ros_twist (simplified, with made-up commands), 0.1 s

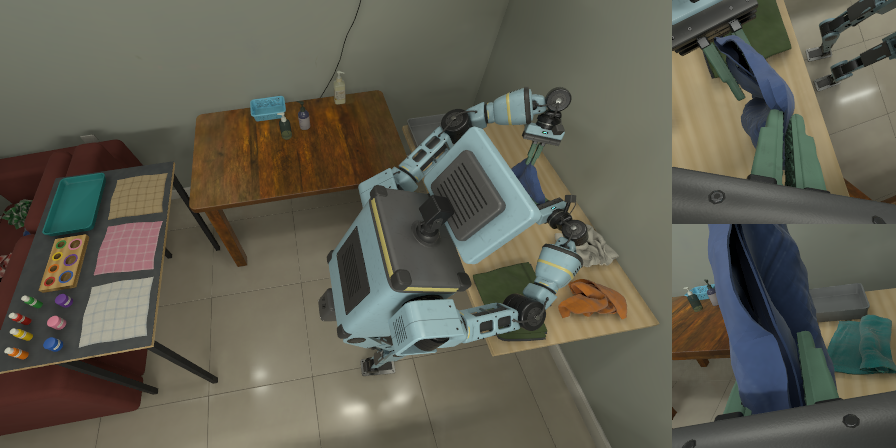R 546 174 1174, -23 96 -17, 97 23 2, 23. L 528 232 1286, -22 -41 -89, -88 48 0, 5. Base. Camera -221 -523 2207, 5 55 -83, 99 -14 -4

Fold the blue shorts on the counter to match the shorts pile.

right_twist: {linear: {x: 0.000, y: 0.000, z: 0.000}, angular: {x: 0.00, y: 0.00, z: 0.00}}
right_gripper: {position: 0.023}
left_twist: {linear: {x: 0.000, y: 0.000, z: 0.000}, angular: {x: 0.00, y: 0.00, z: 0.00}}
left_gripper: {position: 0.000}
cmd_vel: {linear: {x: 0.000, y: 0.000}, angular: {z: 0.00}}
